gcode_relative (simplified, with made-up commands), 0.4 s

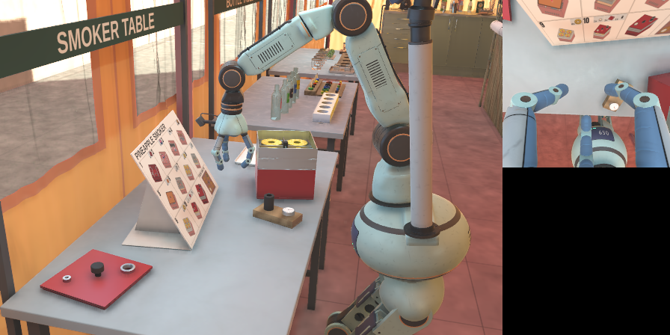R 434 89 236, 1 0 -100, -48 -88 0, 62, tips 0 -39 147, 34 20 147, -34 20 146. Base. Camera 87 1478 785, 19 -91 -37, -98 -21 2

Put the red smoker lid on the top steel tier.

G91 G1 X0.0 Y0.0 Z0.0 A0.0 B0.0 C0.0 S62.9
M100 (base) 15.7 67.7 0.1
